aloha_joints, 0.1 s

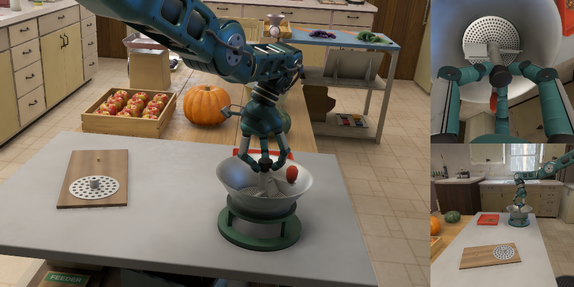R joints -8 54 29 12 -108 28, 615 80 972, 21 -7 -98, 92 -31 22, 26, tips 0 -24 151, 16 9 151, -19 11 152. Torso joints 813. Base. Camera -171 -489 1430, 67 63 -40, 70 -72 5
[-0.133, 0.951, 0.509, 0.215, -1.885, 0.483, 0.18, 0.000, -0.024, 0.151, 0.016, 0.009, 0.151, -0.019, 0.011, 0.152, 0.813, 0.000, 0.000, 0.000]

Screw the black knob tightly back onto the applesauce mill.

[-0.123, 0.901, 0.617, 0.318, -1.891, 0.731, 0.08, 0.000, 0.001, 0.137, -0.016, -0.008, 0.128, 0.017, -0.008, 0.125, 0.813, 0.000, 0.000, 0.001]
